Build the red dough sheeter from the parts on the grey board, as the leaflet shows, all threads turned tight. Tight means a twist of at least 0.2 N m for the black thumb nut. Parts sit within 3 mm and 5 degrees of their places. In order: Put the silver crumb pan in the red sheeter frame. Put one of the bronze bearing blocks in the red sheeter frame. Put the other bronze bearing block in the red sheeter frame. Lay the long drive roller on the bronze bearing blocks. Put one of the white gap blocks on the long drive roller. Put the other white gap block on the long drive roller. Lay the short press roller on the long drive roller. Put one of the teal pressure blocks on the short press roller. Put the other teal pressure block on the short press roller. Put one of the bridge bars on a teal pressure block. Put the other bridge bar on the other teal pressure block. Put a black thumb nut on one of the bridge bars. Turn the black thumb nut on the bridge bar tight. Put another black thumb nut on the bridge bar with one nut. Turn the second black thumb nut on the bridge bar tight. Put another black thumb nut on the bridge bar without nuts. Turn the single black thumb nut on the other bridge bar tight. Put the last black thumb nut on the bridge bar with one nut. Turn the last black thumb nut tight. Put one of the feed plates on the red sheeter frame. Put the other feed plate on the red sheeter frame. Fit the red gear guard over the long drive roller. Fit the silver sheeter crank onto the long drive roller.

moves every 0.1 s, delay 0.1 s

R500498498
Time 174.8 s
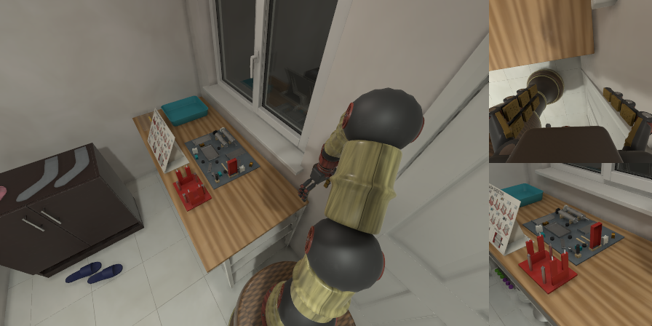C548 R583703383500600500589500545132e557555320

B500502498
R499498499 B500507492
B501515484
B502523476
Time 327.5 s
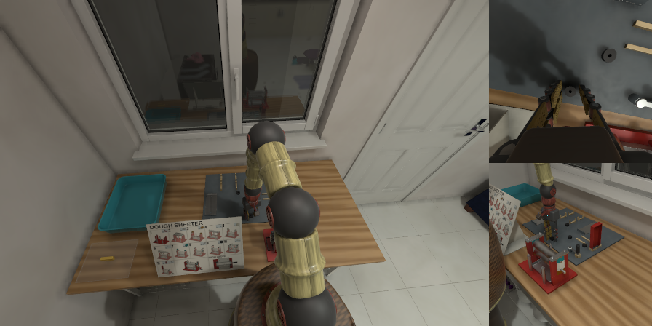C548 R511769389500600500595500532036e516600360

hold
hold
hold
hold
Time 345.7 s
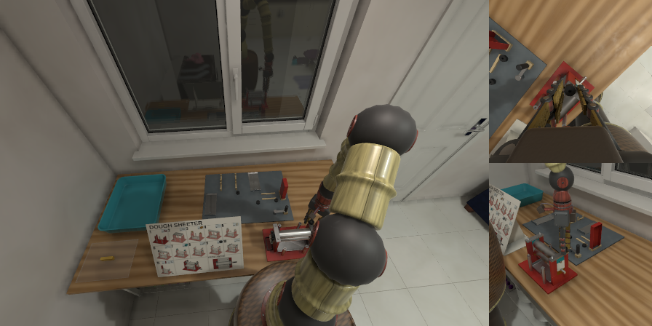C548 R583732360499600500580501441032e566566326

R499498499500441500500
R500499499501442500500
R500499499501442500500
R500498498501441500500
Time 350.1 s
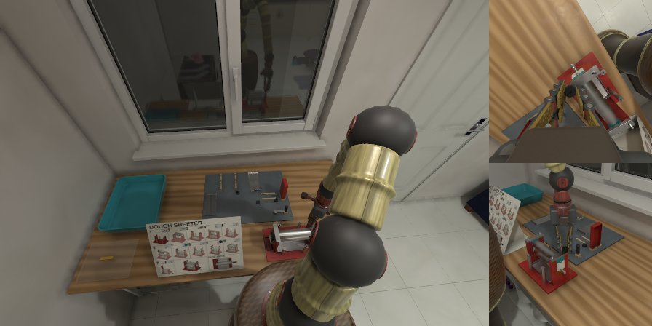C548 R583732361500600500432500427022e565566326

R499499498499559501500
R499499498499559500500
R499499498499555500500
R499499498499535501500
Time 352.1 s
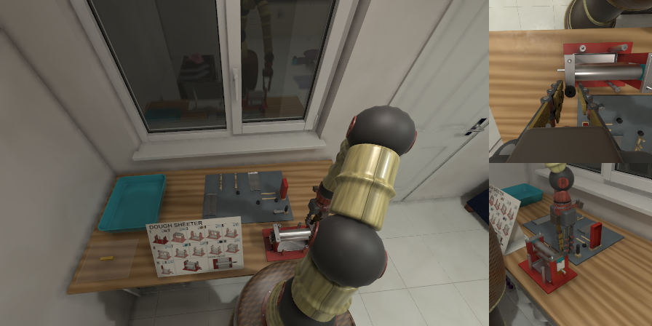C548 R583732360499600500402499479031e565566326

R500498499500441500500
R500499499501441500500
R500498499501442500500
R500498499501442500500
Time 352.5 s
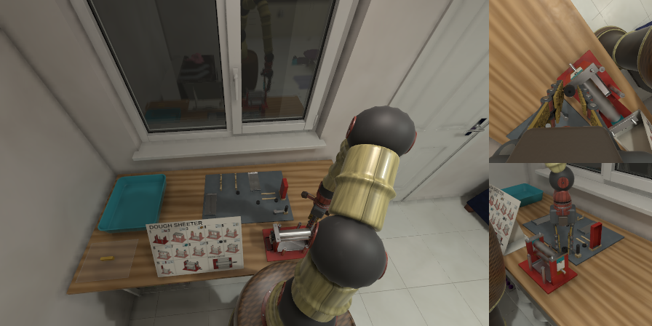C548 R583732360499600500453499412031e565567326

R500498499500441500500
R500498498500441500500
R499498499500441500500
R499499499501442500500
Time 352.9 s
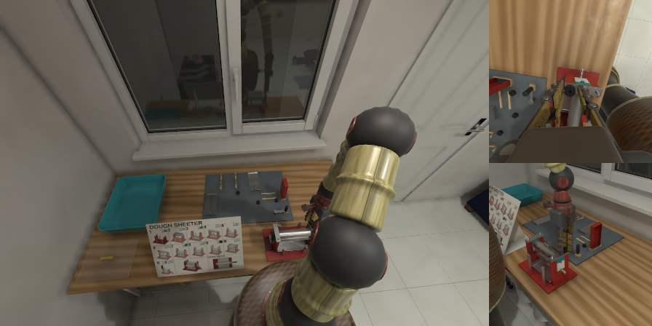C548 R583732360499600499537500407031e565567326

R500499499501442501500
R500498498500442500500
R500498499500441500500
R499498499501441500500
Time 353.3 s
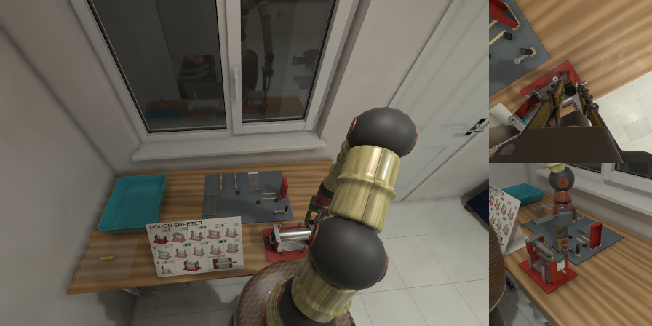C548 R583732360499600499595501469031e565567325

R500499499501442500500
R500499498501442500500
R499498498500441500500
R499498499500441500500
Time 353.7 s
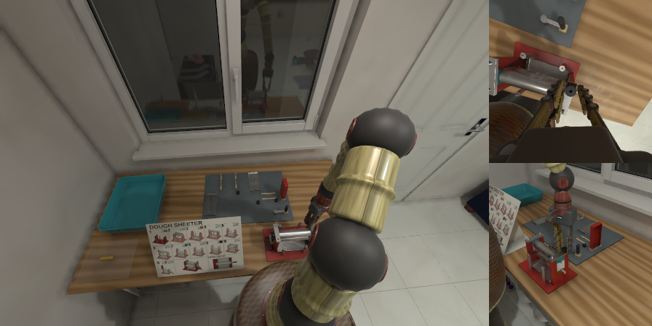C548 R583732360499600500585501553031e565567325

R499498499501442500500
R500499498501442500500
R500499498501441500500
R500498499501445500500
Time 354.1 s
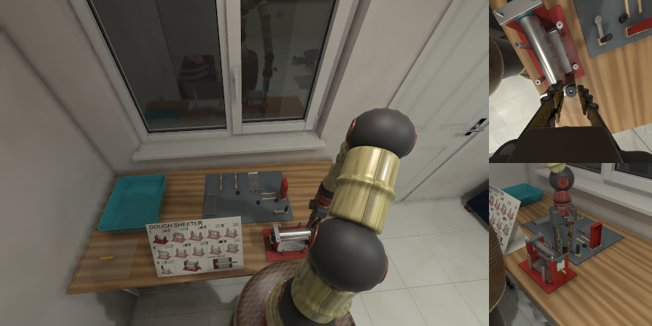C548 R583732360499600499514501599031e565567325

R499498499500466500500
R499498499500488500500
hold
hold
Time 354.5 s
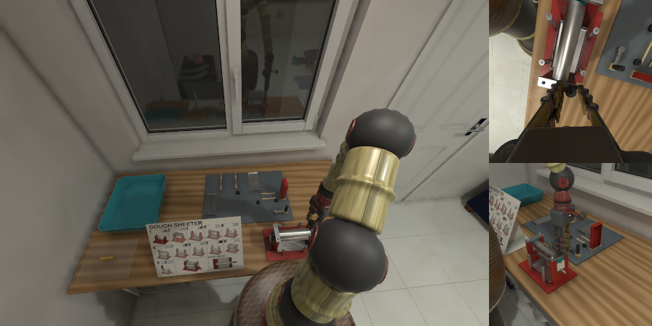C548 R583732361499600499462500593032e564567325

R500499498500500500469
hold
hold
hold
hold
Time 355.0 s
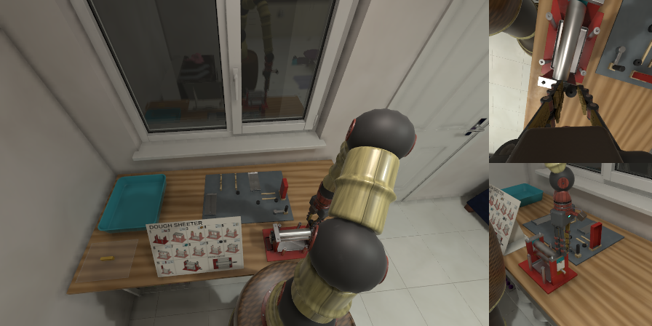C548 R583732360499600499462500593031e565567325

hold
hold
hold
hold
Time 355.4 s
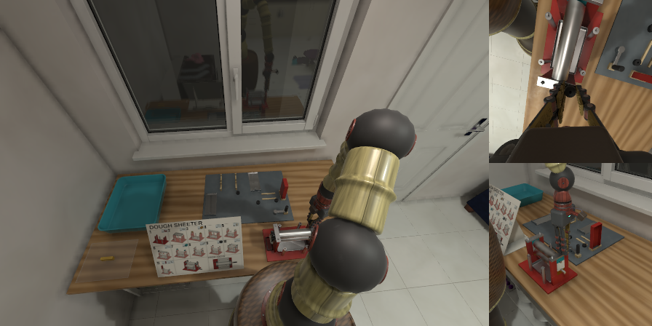C548 R583732360499600500462500593023e565567324

hold
R500498497500504500500
R500498497500525500500
R500498497500546500500
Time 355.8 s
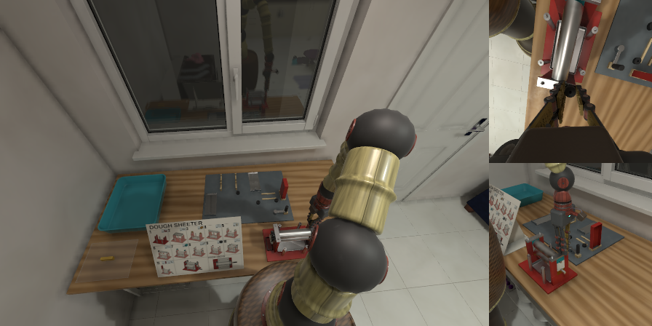C548 R583732360499600500468500595022e565567324

R500498497499557500500
R500498497499559500500
R500498497499560500500
R500498497499560500500
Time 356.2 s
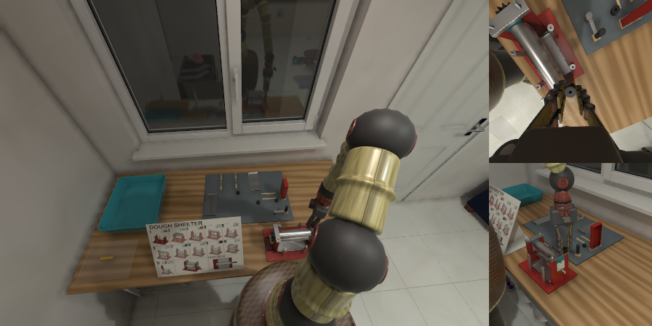C548 R583732360499600500548500588022e565567324

R500498497499559500500
R499498496499559500500
R499498496499559501500
R499498496499560501500
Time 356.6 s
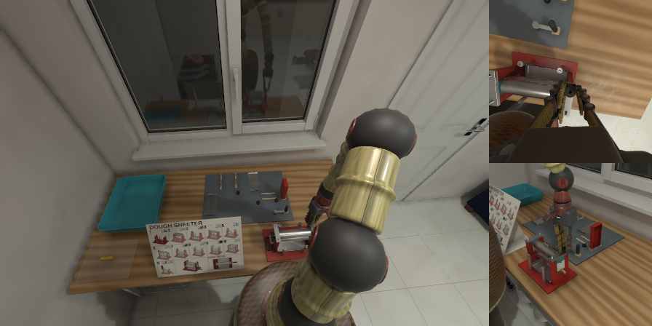C548 R583733360500600501600500508022e565567324

R499498496499560501500
R499498497499559501500
R498498497499559501500
R498498497499559501500
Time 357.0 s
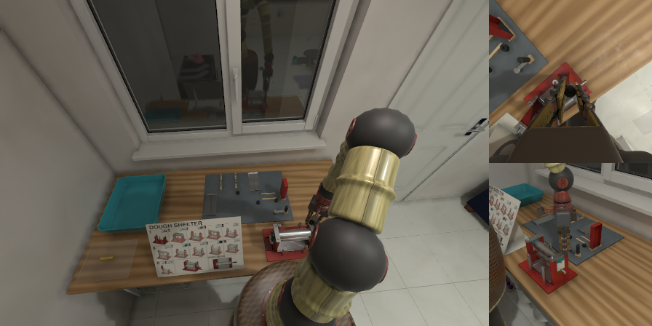C548 R583733360500600500578500437022e565567325

R498498497499560501500
R498498497499560501500
R498498497500559501500
R498498498500559501500
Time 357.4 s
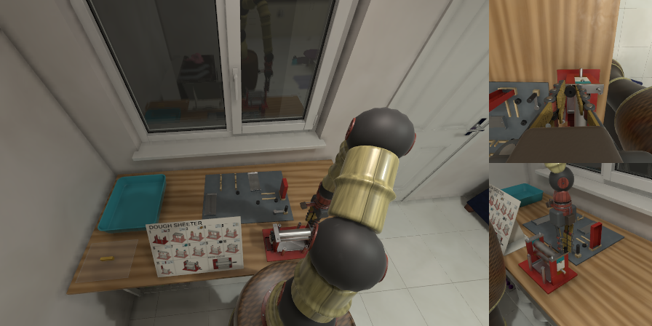C548 R583733360500600500501500400022e564567325

R498498498500560501500
R499498498500560501500
R499498498500559501500
R499498498500559501500
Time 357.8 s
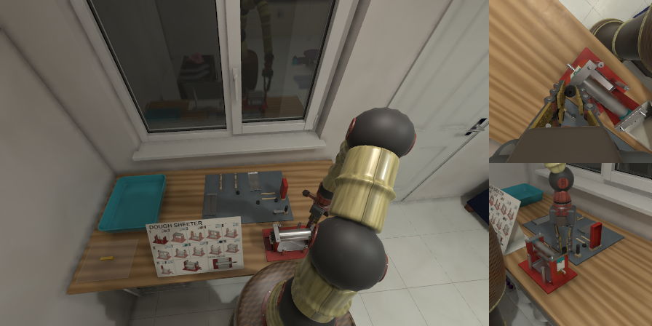C548 R583733360500600500424500435022e565567325

R499498498499559501500
R499498498499555501500
R499498498500534500500
R500498498500512500500
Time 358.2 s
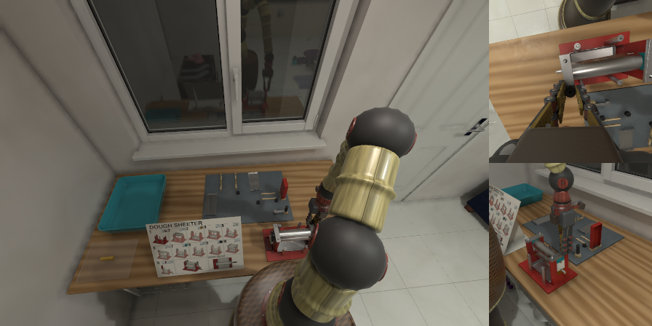C548 R583733360500600500401500511022e565567325

hold
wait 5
R500498498500500500510
R500498498500500500509
hold
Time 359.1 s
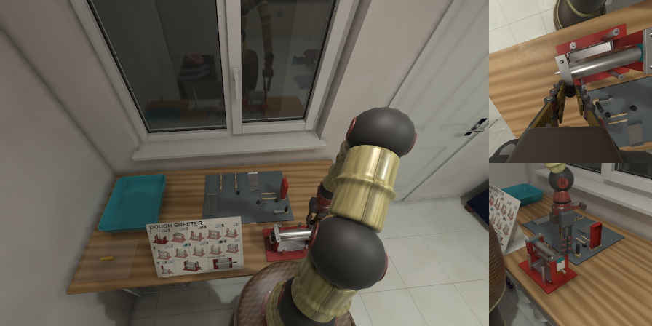C548 R583733360500600500401500516022e565567325

hold
hold
R499499500
R499499500500491500500
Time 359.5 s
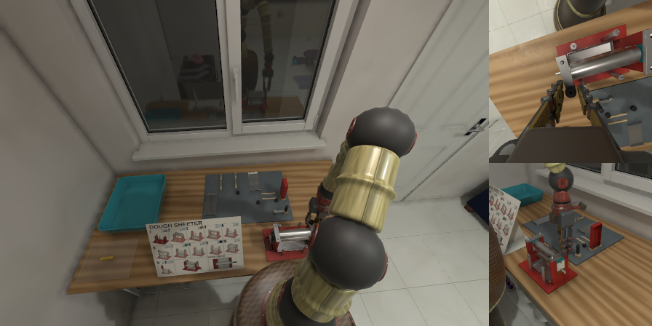C548 R583733360500600500401500516031e565567326

R499498499500472500500
R500498499500455501500
R500498498501446501500
R500498498501443500500
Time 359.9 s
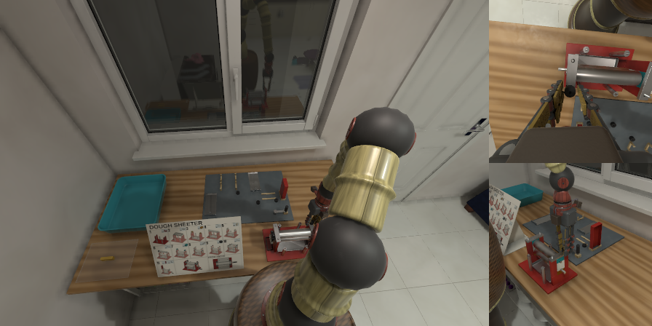C548 R583733360499600500409499459031e565567325

R500498498501443500500
R499498499500443500500
R499499499500442500500
R500499499501442500500
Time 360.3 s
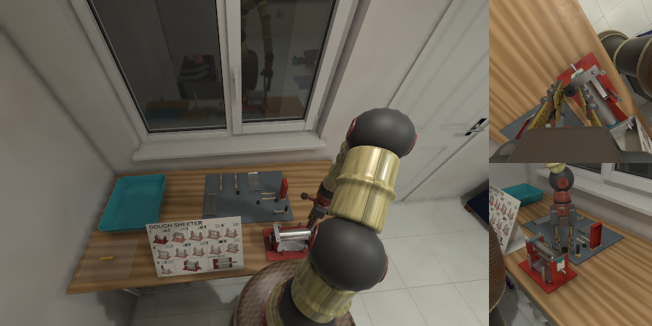C548 R583732361499600499472499404031e565567325

R500498499501443500500
R500499498500443500500
R500499498500442500500
R499499499501442500500
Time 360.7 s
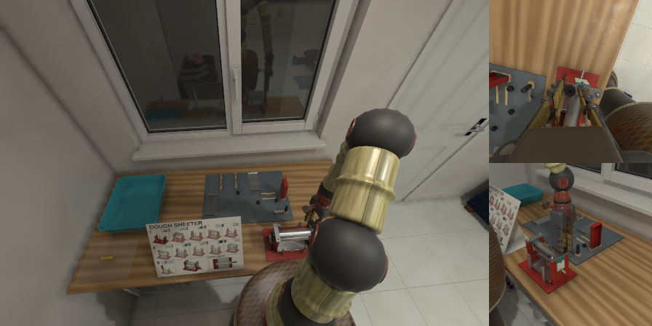C548 R583733360499600499544500410031e565567325

R499498499501443500500
R500498499500443500500
R500499499500443500500
R500499499501442500500
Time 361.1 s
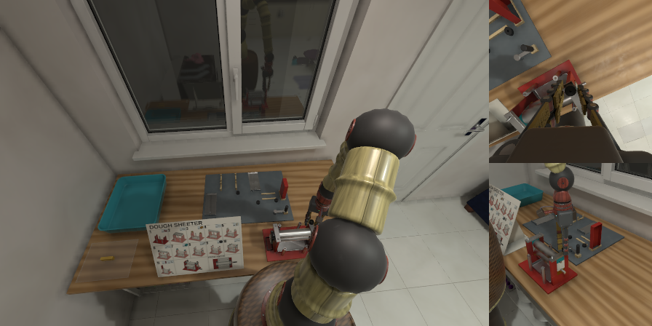C548 R583732361499600499597501475031e565567325

R500498498501442500500
R500498498501443500500
R499498499501443500500
R499498499500443500500
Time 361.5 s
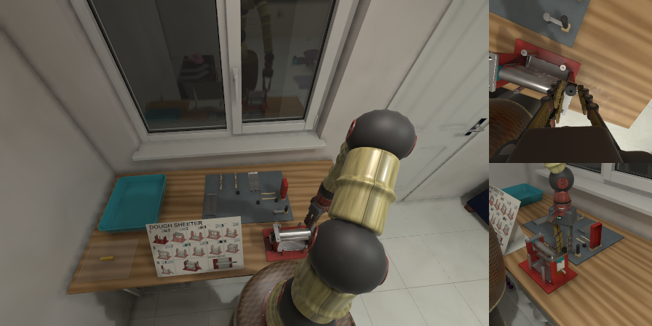C548 R583733360499600500582501557032e565567324

R500499499500442500500
R500499499501448500500
R499498498501469500500
R499499498500489500500
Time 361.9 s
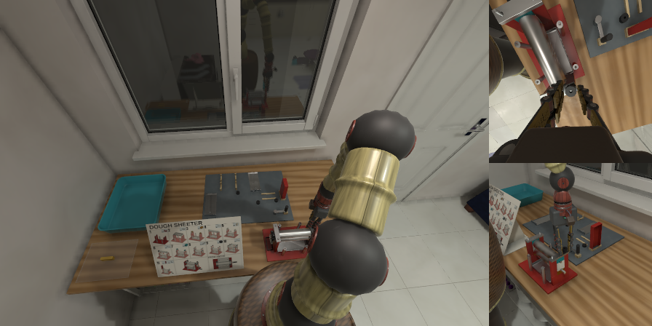C548 R583732360499600500517500599031e564567324

hold
hold
hold
R500498499501500500469
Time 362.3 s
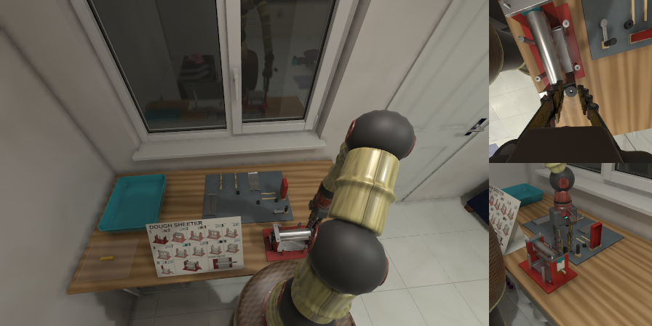C548 R583733360499600499515501599032e564568324

hold
hold
R499499498
hold
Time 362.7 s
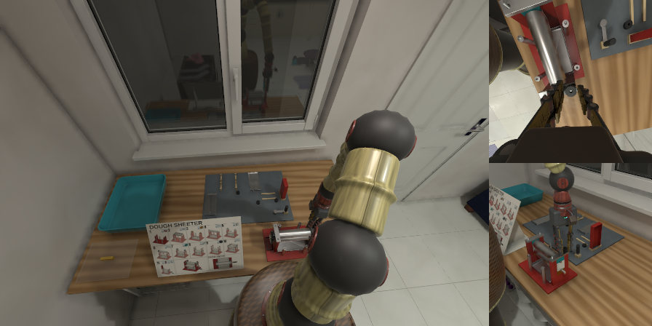C548 R583732361499600500515500599030e565567324

hold
hold
hold
hold
